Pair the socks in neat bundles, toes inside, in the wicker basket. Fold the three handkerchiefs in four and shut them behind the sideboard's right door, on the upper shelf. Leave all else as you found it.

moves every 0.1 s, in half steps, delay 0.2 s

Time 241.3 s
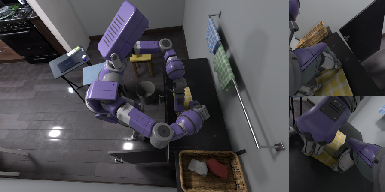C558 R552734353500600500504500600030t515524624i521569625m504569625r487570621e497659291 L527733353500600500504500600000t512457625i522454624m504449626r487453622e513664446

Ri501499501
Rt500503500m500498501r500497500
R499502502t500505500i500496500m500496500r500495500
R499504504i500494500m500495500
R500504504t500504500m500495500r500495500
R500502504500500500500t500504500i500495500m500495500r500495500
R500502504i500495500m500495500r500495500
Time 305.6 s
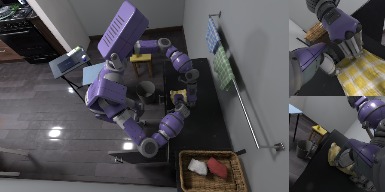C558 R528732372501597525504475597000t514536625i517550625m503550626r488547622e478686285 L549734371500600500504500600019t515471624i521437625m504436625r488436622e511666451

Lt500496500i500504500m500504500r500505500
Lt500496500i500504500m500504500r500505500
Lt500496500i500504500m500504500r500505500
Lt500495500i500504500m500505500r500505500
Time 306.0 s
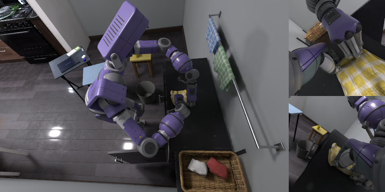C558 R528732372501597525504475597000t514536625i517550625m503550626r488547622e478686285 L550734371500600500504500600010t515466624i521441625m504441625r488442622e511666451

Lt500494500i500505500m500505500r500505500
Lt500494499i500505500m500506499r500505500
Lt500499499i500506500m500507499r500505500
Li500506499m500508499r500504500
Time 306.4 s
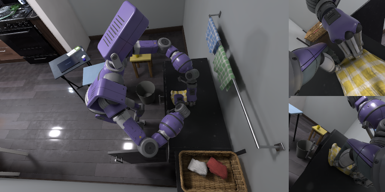C558 R528732372501597525504475597000t514536625i517550625m503550626r488547622e478686285 L550733371500600500504500600005t515464625i521445626m504443627r488448622e511666451

L499504502i500507498m500507499
Lt501492498i499504498m501502498
Lt501482495i499508497m501503497
Lt502475491i498512495m501505496
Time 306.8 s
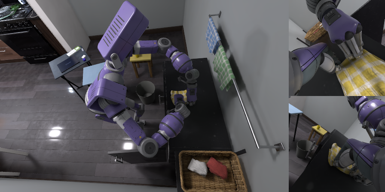C558 R528732372501597525504475597000t514536625i517550625m503550626r488547622e478686285 L549733370500600500504500600002t515467625i522450626m503450626r488453622e511666451

Lt502476490i498514494m501507496
hold
Lt503477491
Lt503477491
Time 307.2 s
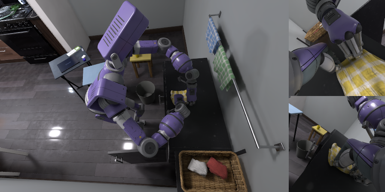C558 R528732372501597525504475597000t514536625i517550625m503550626r488547622e478686285 L549733371500600500504500600000t515463624i519448626m505448626r488453622e511666452

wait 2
R500498500498500499500 L502500501
R497494501496500500500 L501494503
R497492501494500500500 L501488503
R497490501494500500500 L504484501
R497488501491500501500 L504482501
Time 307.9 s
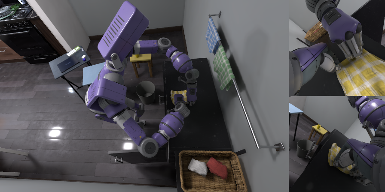C558 R527731372501598522504478597000t514536625i517550625m503550626r488547622e479685284 L549732371500600500504500600000t515463624i519448626m505448626r488453622e511666452

R497488501491500501500 L502482501
R497490503493500502500 L502486501
R497494501 L502490501
R497498501497500501500 L502494501
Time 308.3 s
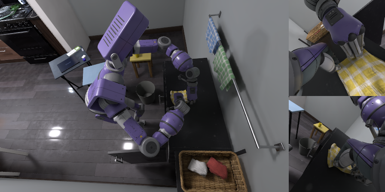C558 R527729372501599517504483599000t514536625i517550625m503550626r488547622e481683285 L550729371500600500503500600000t515462624i519448626m505448626r488453622e511664453

hold
hold
R498500499
hold
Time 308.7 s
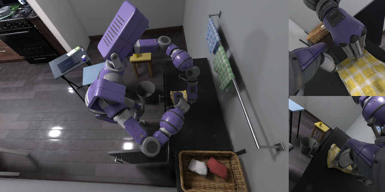C558 R527728372501599515504485599000t514536625i517550625m503550626r487547622e481682285 L550728371500600500504500600000t515462624i519448626m505448626r488453622e511664453

R497494503 L503494503
R497486507498500499500e510490502 L502486507
R497478514e516486504 L501476513
R495472518496500500500 L500470517
R495468519495500502500 L499468519
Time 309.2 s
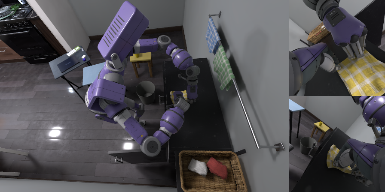C558 R527725374501599514504486599000t514536625i517550625m503550626r487547622e483681285 L550725373500600500504500600000t515462624i519448626m505448626r488453622e511662455

R493468519495500502500 L497468518
R493468517 L496466516
R492466516497498501500 L496466516e497476518
R490466515496498500500 L494466515e496476520
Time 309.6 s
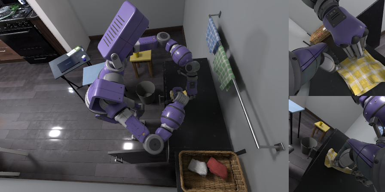C558 R525717378500599510504490599000t514536625i517550625m503550626r487547622e487678287 L548717377500600500503500600000t515462624i519448626m505448626r488453622e510659459

R489466517496500500500 L494464515e497476518
R487466516 L492464516
R488464515497500501500 L492464516
R484468513496500500500 L490468513
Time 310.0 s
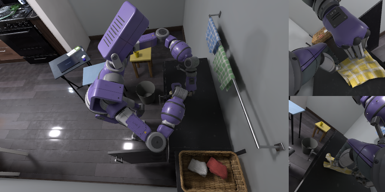C558 R524711380501600508504492600000t514536625i517550625m503550626r487547622e490675289 L547711379500600500503500600000t515462624i519448626m505448626r488453622e509654464

R484472513 L487472512
R479476509 L481476510
R474478505499500502500 L478478507
R467482502 L473480503
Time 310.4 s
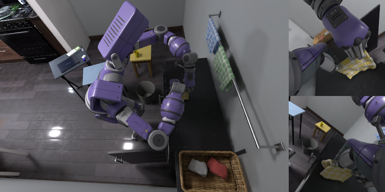C558 R520705383501600505504495600000t514536625i517550625m503550626r487547622e492673290 L543705382500600500503500600000t515462624i519448626m505448626r488453622e508651468

R464484499 L468482498
R467488496 L471486497
R474492496 L477492498
R484496498 L486496499
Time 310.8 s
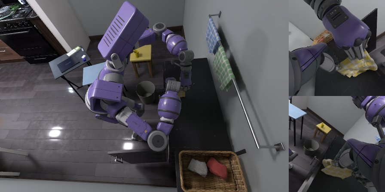C558 R514701382501600505504495600000t514536625i517550625m503550626r487547622e491671288 L537701382500600500503500600000t515462624i519448626m505448626r488453622e506649471

R492498499
hold
hold
hold
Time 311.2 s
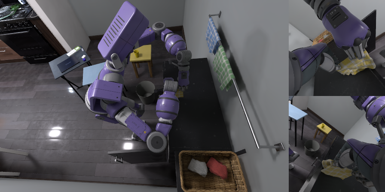C558 R511701382500600505504495600000t514536625i517550625m503550626r487547622e491671287 L535700381500600500503500600000t515462624i519448626m505448626r488453622e506648471

hold
hold
R497504492502500501500 L501502492
R495508485504500500500 L499506485503500499500e509490482
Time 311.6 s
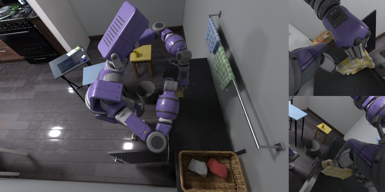C558 R511701382500600505504495600000t514536625i517550625m503550626r487547622e491671287 L535700381499600500503500600000t515462624i519448626m505448626r488453622e506648471

R492512476506500500500 L497510475507500498500
R492514471508500501500 L496512471509500499500
R493518469506500500500 L496516471507500498500
R494520472504500500500 L498520471504500500500
